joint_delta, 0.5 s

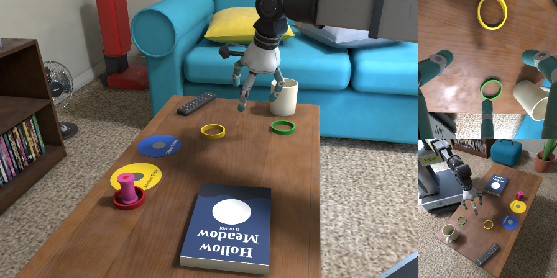R joints 71 73 87 -5 -72 76, 252 -646 132, 2 -32 -95, -83 -53 16, 99, tips 0 -58 147, 50 29 147, -49 28 147. Torso joints 305. Camera 784 66 497, -43 -76 -49, -86 51 -3

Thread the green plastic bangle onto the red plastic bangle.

R601494493544509358501i500501500m500500500
